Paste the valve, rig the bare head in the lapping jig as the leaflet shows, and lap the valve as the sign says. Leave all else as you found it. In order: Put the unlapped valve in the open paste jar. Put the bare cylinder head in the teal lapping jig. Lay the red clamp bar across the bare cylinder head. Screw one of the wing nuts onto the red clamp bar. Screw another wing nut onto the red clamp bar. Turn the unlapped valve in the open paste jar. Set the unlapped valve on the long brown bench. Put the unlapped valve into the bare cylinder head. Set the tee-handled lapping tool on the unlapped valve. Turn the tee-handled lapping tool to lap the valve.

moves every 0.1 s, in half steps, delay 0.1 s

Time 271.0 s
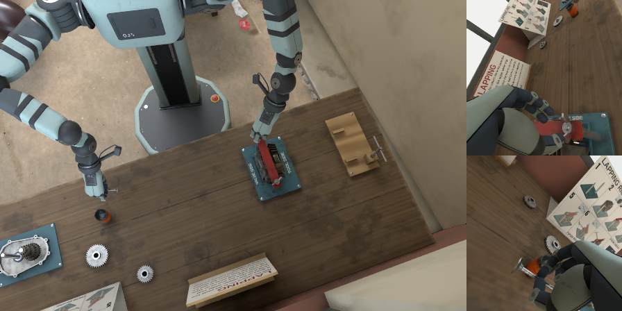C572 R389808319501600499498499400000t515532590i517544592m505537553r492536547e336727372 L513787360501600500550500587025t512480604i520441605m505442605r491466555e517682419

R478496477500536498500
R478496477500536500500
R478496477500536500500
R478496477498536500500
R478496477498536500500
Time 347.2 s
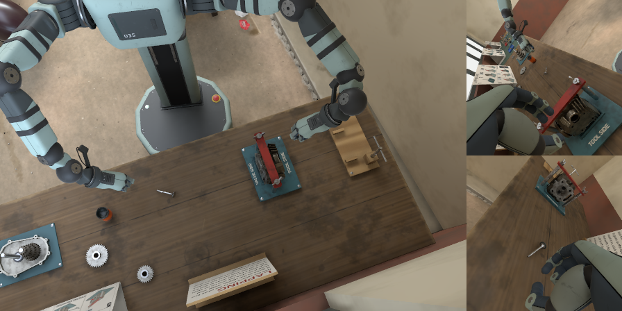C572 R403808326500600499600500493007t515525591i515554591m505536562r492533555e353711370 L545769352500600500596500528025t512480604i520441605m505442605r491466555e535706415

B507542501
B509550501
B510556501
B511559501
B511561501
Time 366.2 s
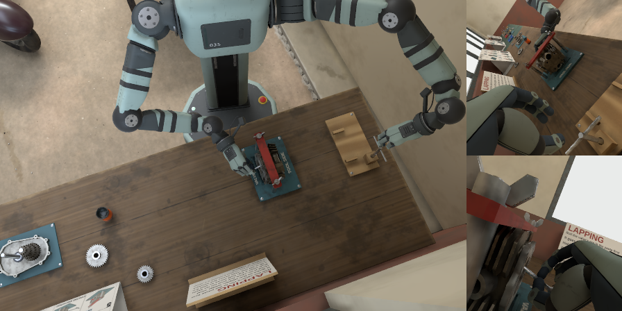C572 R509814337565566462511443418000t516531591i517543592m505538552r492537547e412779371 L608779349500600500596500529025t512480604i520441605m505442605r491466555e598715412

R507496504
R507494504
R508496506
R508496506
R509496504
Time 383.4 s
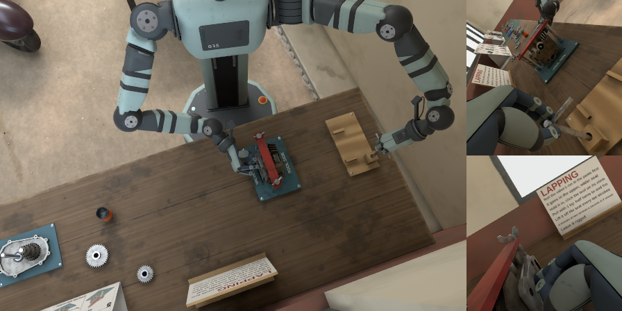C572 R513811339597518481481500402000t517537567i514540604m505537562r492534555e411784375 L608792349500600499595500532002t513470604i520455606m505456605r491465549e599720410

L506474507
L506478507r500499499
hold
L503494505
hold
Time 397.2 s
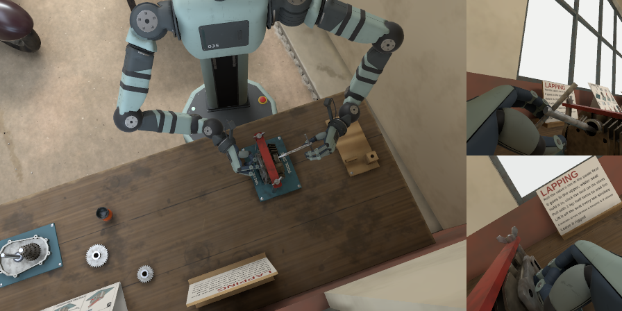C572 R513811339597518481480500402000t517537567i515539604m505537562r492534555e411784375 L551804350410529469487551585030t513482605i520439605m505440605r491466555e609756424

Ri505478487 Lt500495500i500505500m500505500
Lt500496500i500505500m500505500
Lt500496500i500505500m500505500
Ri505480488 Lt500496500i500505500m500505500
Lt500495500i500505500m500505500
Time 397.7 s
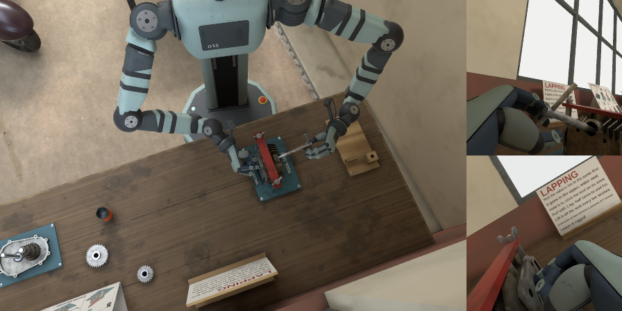C572 R513811339597518481480500402000t517537567i515540604m505537562r492534555e411784375 L551804350410529469487551585013t513474605i520448605m505448605r491466555e609756424

Lt500495500i500505500m500505500
Lt500495500i500505500m500505500
Ri505478487 Lt500495500i500505500m500505500
Lt500495500i500505500m500505500
Ri505477487 Lm500502500
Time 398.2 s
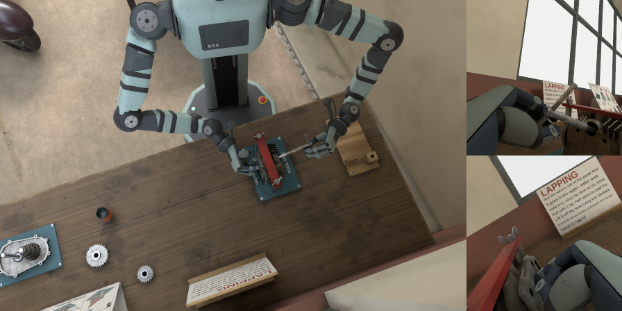C572 R513811339597518481480500402000t517537567i514541605m505537562r492534555e411784375 L551804350410529469487551585001t513468605i520454606m505455606r491466555e609756423

Lt501487495i498507497m499506496r500500499
Lt503472485i496514493m498514491r500500498
Lt506461472i493521488m498520486r500500497
R526492520 Lt505470481i496517492m498516491
R515494517 Lt503478487i499513494m498510494r500500498
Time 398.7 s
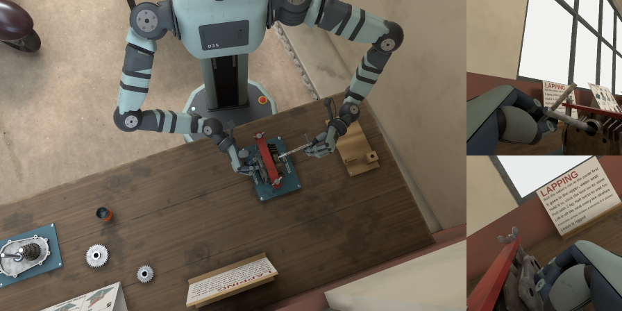C572 R513811339597518481480500402000t517537567i514541605m505537562r492534555e411784375 L551804350410529469487551585000t512461603i518458605m505460604r491466554e609756423

R501500512 Lt502488493i499506497m499506497r500500498
R486504510i505477487 Lt504473482i497515492m497513491r500500498
R471504517 Lt507464472i497523487m497518487r500500498
R464496529i503487491 L501496504t507465473i494521488r500500498
R459494541i502491494 L503496503t507465474i494521488r500499498
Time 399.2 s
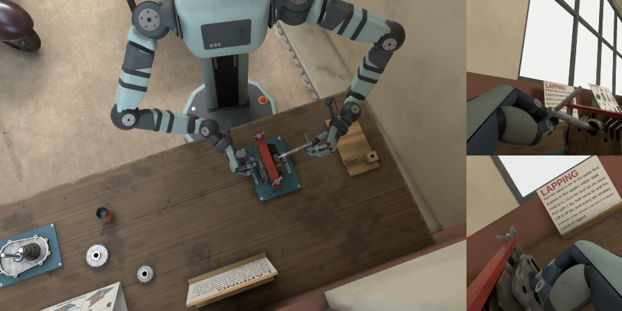C572 R510811341597517484483500401000t517536568i517527598m505537562r492534555e406782376 L552804351410529468487551585000t513459602i519459605m505461604r492466550e609756423

R458490547i499506504 L507496502i494520488r500499498
R460486553i498512506 L507496504m498518487
R460484555i498511505 L510496506r500499499
R460486555i499506502e460506530 L510496506507498502500r500499499
R460486555i499504502 L508498506520494505500
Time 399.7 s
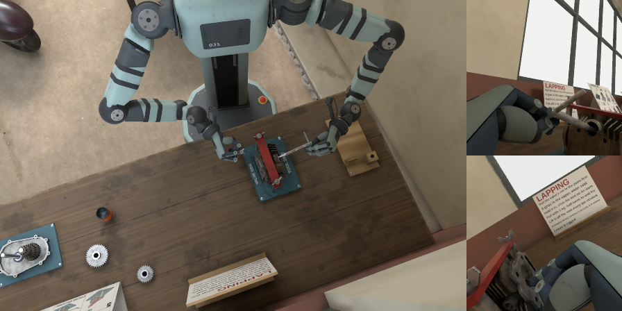C572 R499808353597517483483500401000t517536568i515537603m505537562r492534555e396783382 L552803351409529469487551585000t513458602i520459605m505461604r491465548e609755424

R466488547i499504501 L508498508520492507500r500499499
R476490537i500501500
R487492522i500501500
hold
hold
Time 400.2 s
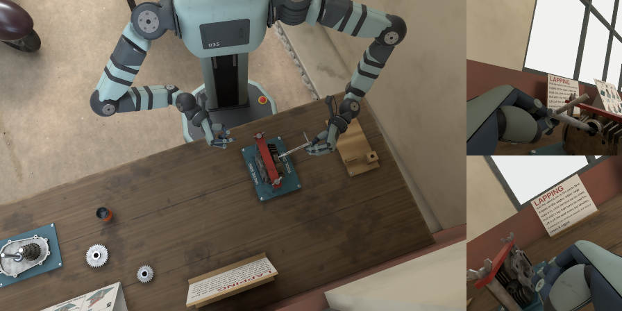C572 R492806362597517483483500401000t517537567i515539604m505537562r492534555e391784387 L552804351409529469482541590000t513458602i520459605m505461604r491464547e610754426

hold
hold
R503500503
R505500505 Lm498518486
hold
hold
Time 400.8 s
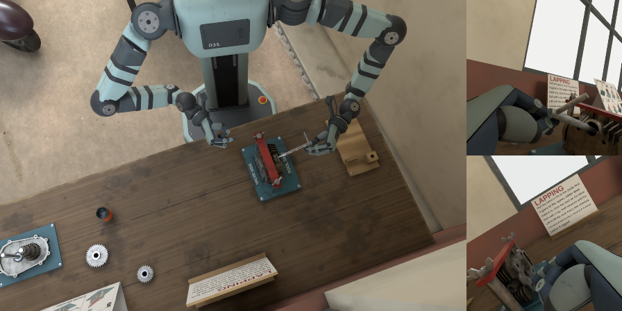C572 R492806362597517484483500401000t517537567i515540604m505537562r492534555e391784387 L552804351409529469483541590000t513458602i520459605m505461604r491464547e610754426

R503498503
hold
L508496506504498501500
L508494508534488512500
L505490513570476524500
L502488518590468531500
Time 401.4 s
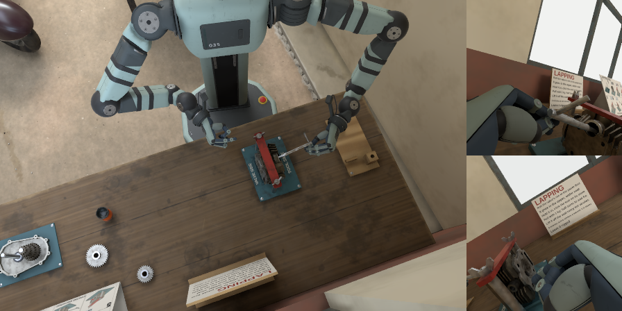C572 R492806362597517483483500401000t517537567i515540604m505537562r492534555e391784387 L552803351409529469476525594000t513458602i520459605m505461604r491464547e611752429

L501490520596468532500
L502490516597468534500
L501488512601466533500
L502484510605466534500
L502482508609464533500e495450431
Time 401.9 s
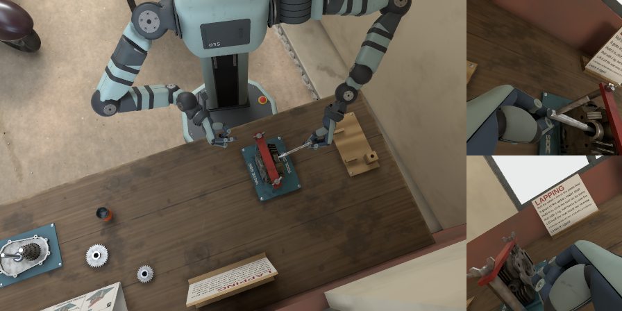C572 R493806362597517483483500401000t517537567i515540604m505537562r492534555e391784387 L551802355409529470458438567000t513457602i520459605m505461604r491464547e613747446

L503482503611464534500e489440412
L505482503611462534500
L506480501611462534500
L508482498614462536500
L509484496612464536500
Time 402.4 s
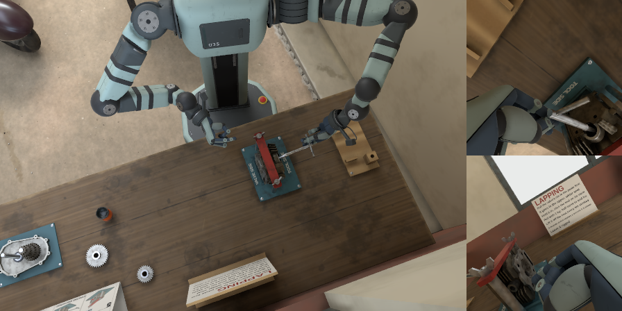C572 R492806362597517483483500401000t517537567i515540604m505537562r492534555e391784387 L549799355409530470479406472000t513457602i520460605m505461604r491464547e610733425

L513486493612464536500
L512486491612464536500
L512486491612462538500
L511486493585470528500i493521487
L508490506507498502500
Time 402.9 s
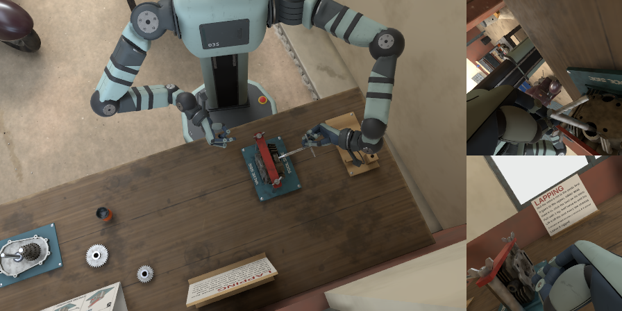C572 R492806362597517483483500401000t517537567i515540604m505537562r492534555e391784387 L549796353409530470522473406000t513457602i520459605m505461604r491464547e598734402

L505494521433522477500
L505500528395534466500
L506506525388536464500
L511512520390536461500t507467474
L514516515390536461500
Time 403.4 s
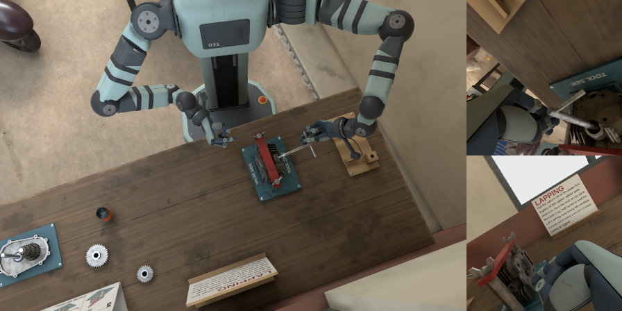C572 R492806363597517484483500401000t517537567i515540604m505537562r492534555e391784387 L548797356409529470494420441000t513457602i520459605m505461604r491464547e605731414

L515518511388536462500e534540595
L514518507388536462500
L515518502388534462500
L516516498388534464500
L517514494392532465500
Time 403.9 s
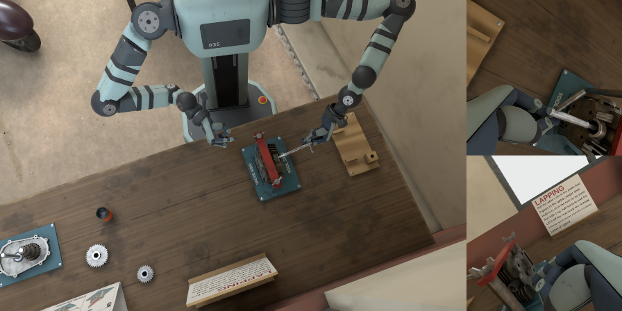C572 R492806362597517484483500401000t517537567i515540604m505537562r492534555e391784387 L550802357409529470460417539000t513457602i520459605m505461604r491464547e613740437

L518510491394530464500
L517506487399528465500
L519504487401528467500
L517498485399530465500
L516492488394530464500
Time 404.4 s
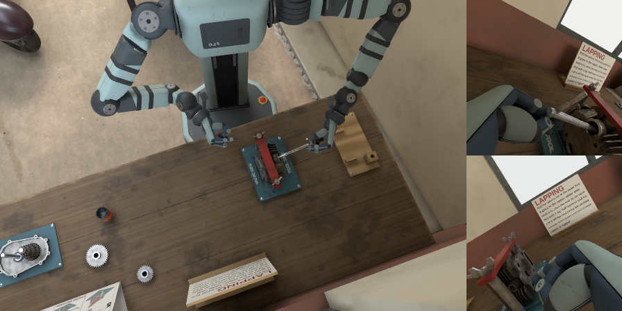C572 R492806362597517483483500401000t517537567i515540604m505537562r492534555e391784387 L552804353409530470467493594000t513457602i520459605m505461604r491464547e613748442

L510488498440516482500
L506488509516492508500e506494533
L504488516573474527500e517478595
L501488520593468533500
L500490518596468532500
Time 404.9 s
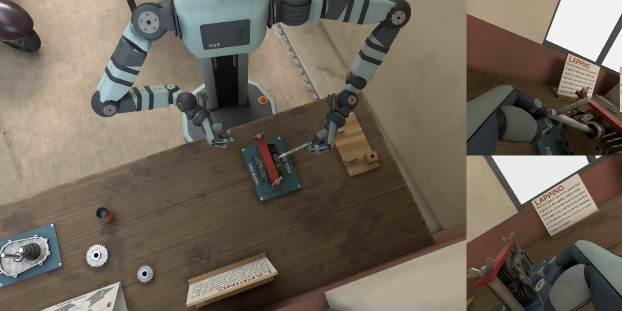C572 R492806363597517483483500401000t517537567i515540604m505537562r492534555e391784387 L551803353409529469464486592000t513457601i520460604m505461604r491464547e613748443

L501488512601466533500
L502486510605466534500i493521487
L502484508607464533500
L503482505610464535500
L505480503611462534500
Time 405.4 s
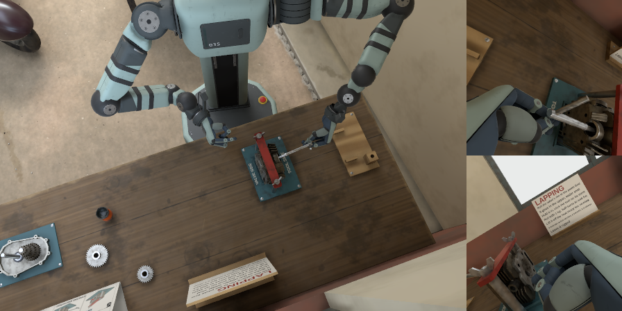C572 R492806362597517483483500401000t517537567i515540604m505537562r492534555e391784387 L550801355409529470461417539000t513457601i520460605m505461604r491464547e613743441

L506480501613462534500
L508482498614462536500m498519485
L509484496612464536500
L511486493612464536500
L513486493612464536500
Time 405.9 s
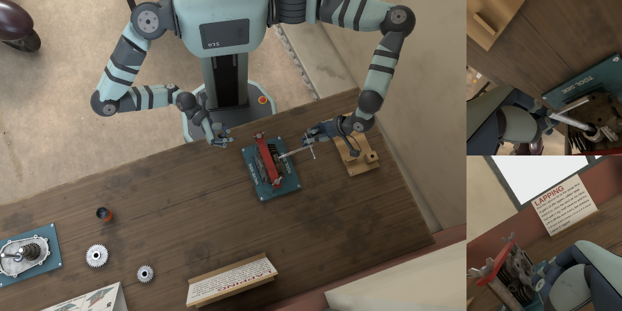C572 R492806362597517483483500401000t517537567i515540604m505537562r492534555e391784387 L549798355409530470494420441000t513457601i520460604m505461604r491464547e606731417

L512486491612462536500
L512486491608464535500
L513488495572476525500
Li493522486
L512494505507498502500
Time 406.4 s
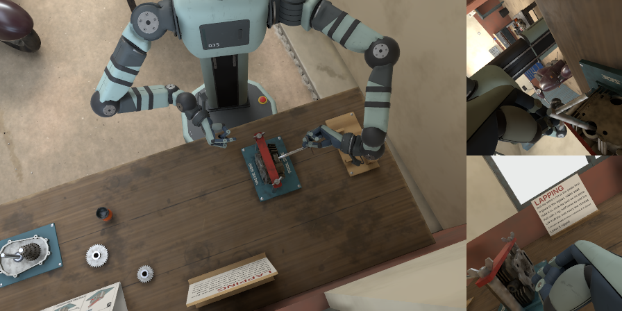C572 R492806362597517483483500401000t517537567i515540604m505537562r492534555e391784387 L549796352409530470528490405000t513456601i520459605m505461604r491464547e596737398

hold
L512496505
L512496505494500499500
L508498515460512487500
L504498524419526473500
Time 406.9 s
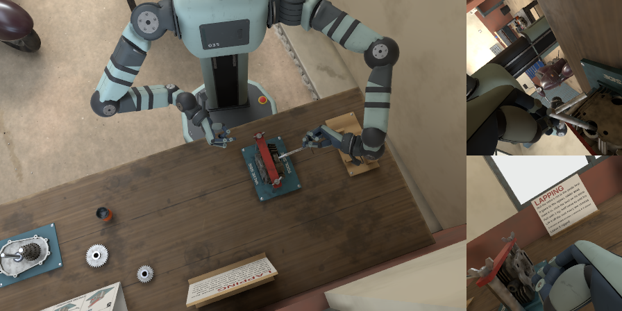C572 R492806362597517483483500401000t517537567i515540604m505537562r492534555e391784387 L549796352409530470525481405000t513456601i520459605m505461604r491464547e597737400

L503502528394534464500t508468474
L506506525390536463500
L509512520390536461500
L513516517388536462500
L514518513388536462500e539534598
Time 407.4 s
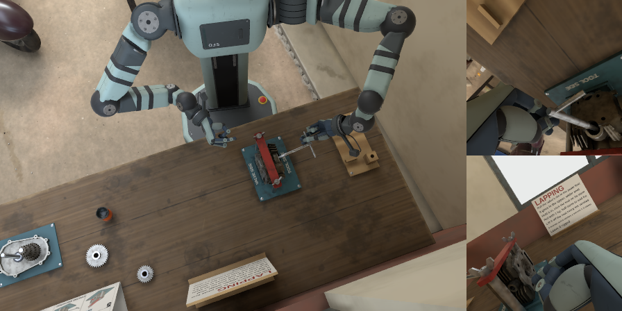C572 R492806362597517484483500401000t517537567i515540604m505537562r492534555e391784387 L549798356409530470487413453000t513456601i520459604m505461604r491464547e606731417

L515518509390536461500
L516516504388534462500
L516516498388534462500
L517514496392532463500
L518512491396530464500m498513490
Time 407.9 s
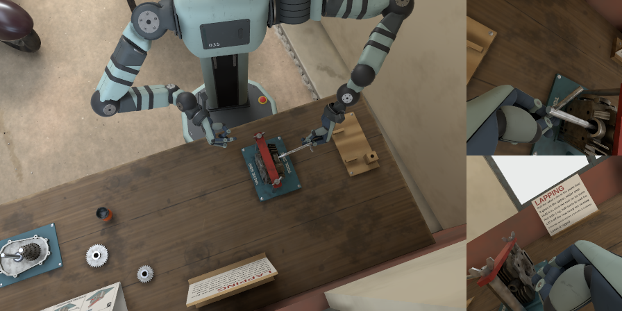C572 R492806362597517483483500401000t517537567i515540604m505537562r492534555e391784387 L550803356409529470459425552000t513456601i520460604m504467600r491464547e613743440

L520508489397530466500i493522486m499510493
L521506486399530465500
L521500485399528465500m499509494
L519492485392530465500e487526406
L515488494426520475500
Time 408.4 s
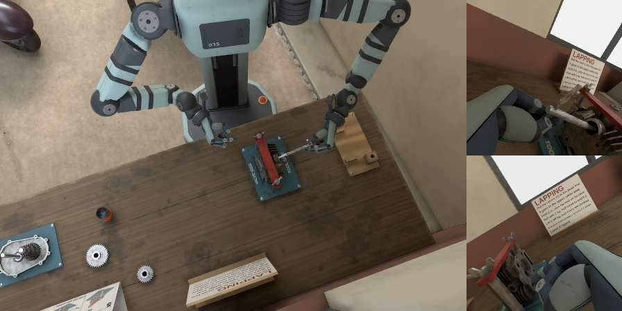C572 R492806362597517483483500401000t517537567i515540604m505537562r492534555e391784387 L552804352409530470471507595000t513456601i520460604m504467600r491464547e613748438

L510490506502496501500
L506488515566476525500t509468473i493523485
L503488522593468533500
L504490517596466532500m499508495
L505488511599466533500
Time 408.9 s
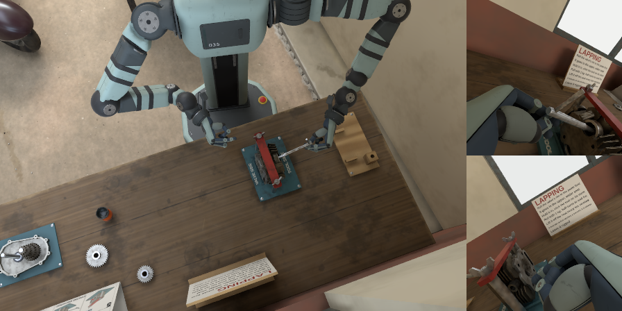C572 R492806363597517484483500401000t517537567i515540604m505537562r492534555e391784387 L551803354409529470461470587000t513456601i519460604m504467600r491464547e613748445

L504486509603466534500
L504484509607464533500
L506484507611464532500m499507496
L507484504613464534500e483438407
L509484502614462536500
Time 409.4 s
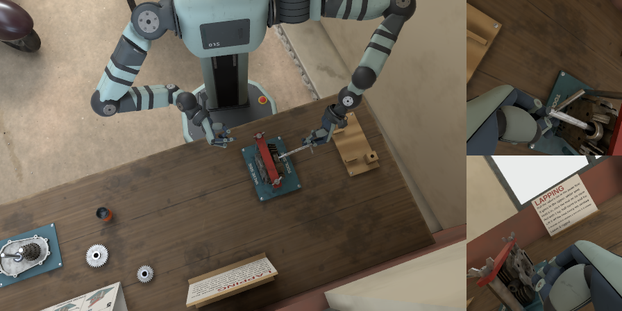C572 R492806362597517483483500401000t517537567i515540604m505537562r492534555e391784387 L549801356409529470464409521000t513455601i519460604m504467600r491464547e613739436

L510484500614462536500
L512484497614464536500t509468473i493523485m499506497
L513488495612464536500
L515488492612464536500
L515488492612464536500
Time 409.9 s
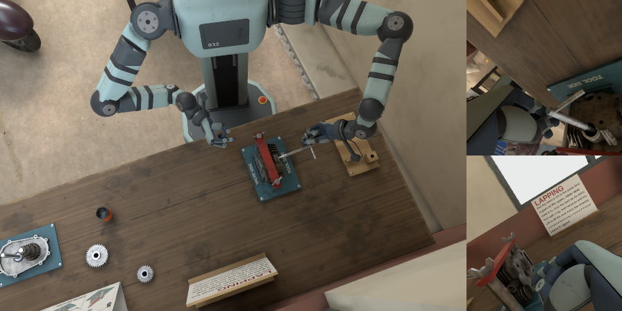C572 R492806362597517483483500401000t517537567i515540604m505537562r492534555e391784387 L549797354409529470506439421000t513455601i519460604m504466600r491464547e602732408

L513488495608464535500t509468472m499505498
L511490503543486514500
L507494519458514488500
L505498528404530470500i493524484m499504499
L507506529390534463500
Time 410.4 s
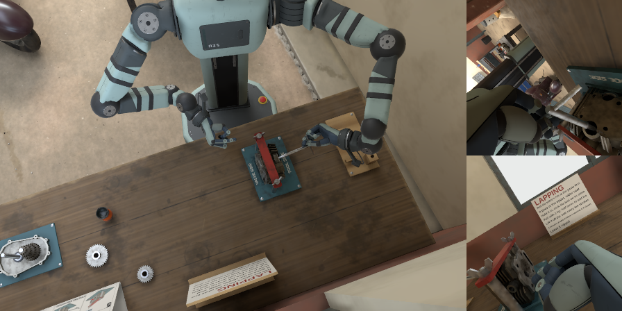C572 R492806362597517484483500401000t517537567i515540604m505537562r492534555e392784387 L548796354409529470515456411000t513455601i520460604m504466600r491464547e599735403

L512510524390536461500
L515516519390536461500t509467472m500503500
L515518513388536462500
L517518510388536462500
L518518506388534462500m499506497
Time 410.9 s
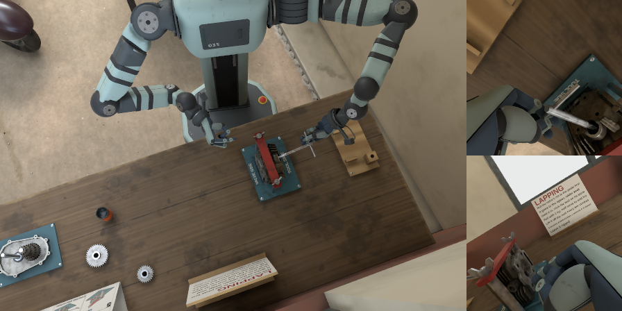C572 R492806362597517484483500401000t517537567i515540604m505537562r492534555e391784387 L549800357409529470472404491000t513455600i519460604m504467601r491464547e610733426

L521518501390534461500m499507495
L522514497392534463500
L521512493394532464500t509468472i493525483m500503498
L522510488397530466500m500502500
L523506486399528467500e496514476
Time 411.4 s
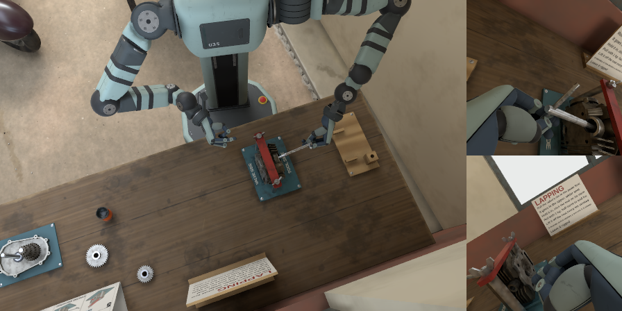C572 R492806362597517483483500401000t517537567i515540604m505537562r492534555e391784387 L550804355409529470459452578000t513455600i519460604m504467600r491464547e613746445

L523500486399528465500m500503499
L521494486397528466500
L518488489406526468500
L516490498440516482500
hold
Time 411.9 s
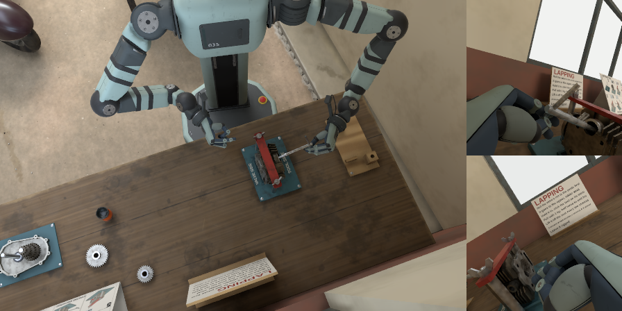C572 R492806362597517483483500401000t517537567i515540604m505537562r492534555e391784387 L552804351410530470481536591000t513454600i519460604m504467601r491464547e611752429

L514494507494500499500
hold
L516494504509494504500
L512494507545482516500
L508492515581472527500
